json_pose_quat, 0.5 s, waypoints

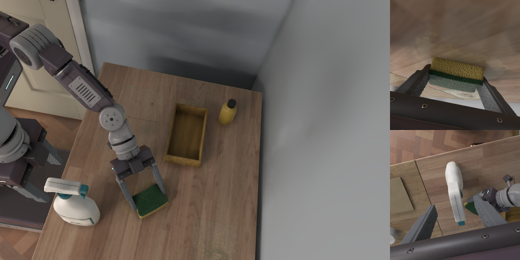R 460 -258 300, 17 0 -98, -2 100 0, 70. L 649 -178 22, 48 -57 -67, 76 65 0, 84. Camera 704 -459 960, 5 49 -87, 98 14 13
{"right": {"position": [0.460, -0.258, 0.300], "rotation": [0.087, -0.008, 0.996, 0.001], "gripper": 0.070}, "left": {"position": [0.649, -0.178, 0.022], "rotation": [0.371, 0.382, 0.829, -0.172], "gripper": 0.084}}

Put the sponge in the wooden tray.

{"right": {"position": [0.460, -0.257, 0.301], "rotation": [0.087, -0.008, 0.996, 0.000]}, "left": {"position": [0.656, -0.129, 0.079], "rotation": [0.378, 0.338, 0.849, -0.149], "gripper": 0.082}}
